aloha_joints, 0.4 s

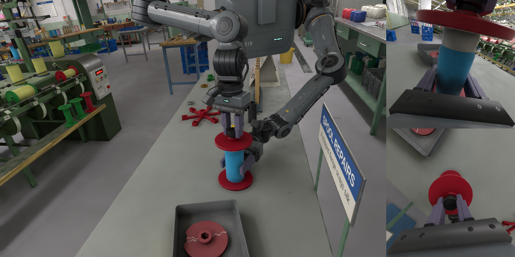R joints 115 44 -120 99 -75 16 11, 506 -285 184, 0 1 -100, -74 -67 0, 30. L joints 59 -10 -122 62 38 -27 -104, 513 -294 62, 65 -75 -10, -75 -66 0, 61. Torso joints 374. Base. Camera 1118 -473 544, -88 10 -47, 18 98 -12
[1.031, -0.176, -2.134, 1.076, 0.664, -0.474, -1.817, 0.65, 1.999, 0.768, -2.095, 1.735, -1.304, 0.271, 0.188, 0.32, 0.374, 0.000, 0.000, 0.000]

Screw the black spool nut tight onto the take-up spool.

[1.028, -0.176, -2.136, 1.073, 0.671, -0.472, -1.816, 0.54, 2.006, 0.762, -2.108, 1.737, -1.297, 0.265, 1.046, 0.00, 0.375, 0.000, 0.000, 0.000]
